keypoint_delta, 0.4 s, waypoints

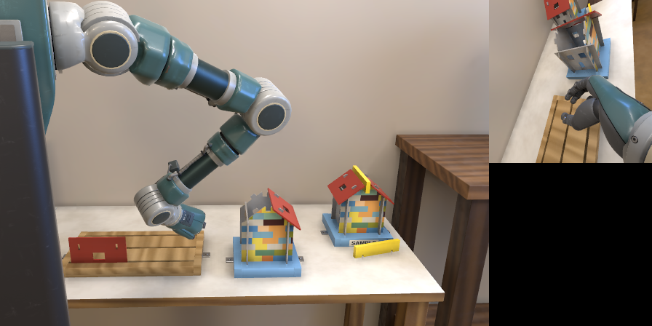R -154 517 1074, -31 46 84, 92 38 13, 27, tips 15 26 124, 24 68 126, 6 68 125, -10 40 65, -22 39 60. Base. Camera 673, 0 32 95, 100 -1 0

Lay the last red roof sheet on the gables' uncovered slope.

R501531515430485441409471479t500500499i500500500m500500500r500500500l500500500 B500500500
